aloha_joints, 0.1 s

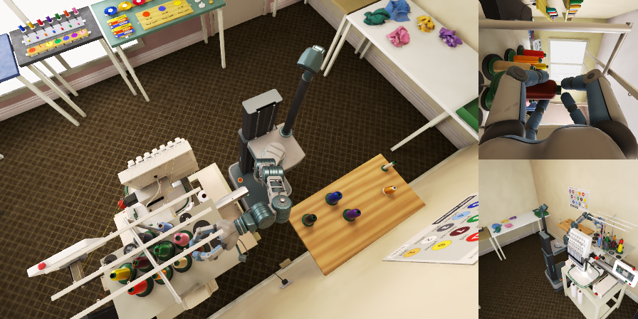R joints 56 -31 20 40 69 15 16, 404 -598 487, -1 -100 -6, -68 -4 73, 37, tips 0 -37 157, 20 0 152, 0 20 151, -38 0 157. Torso joints 591. Base. Camera 480 -475 1338, -33 18 -93, 45 89 1
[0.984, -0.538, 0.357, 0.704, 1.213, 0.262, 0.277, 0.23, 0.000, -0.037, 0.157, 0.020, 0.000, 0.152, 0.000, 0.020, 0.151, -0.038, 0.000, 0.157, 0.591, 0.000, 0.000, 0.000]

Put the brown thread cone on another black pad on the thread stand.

[0.998, -0.558, 0.350, 0.726, 1.214, 0.254, 0.291, 0.14, 0.000, -0.025, 0.153, 0.020, 0.000, 0.152, 0.000, 0.020, 0.151, -0.018, 0.003, 0.150, 0.591, 0.000, 0.000, 0.000]
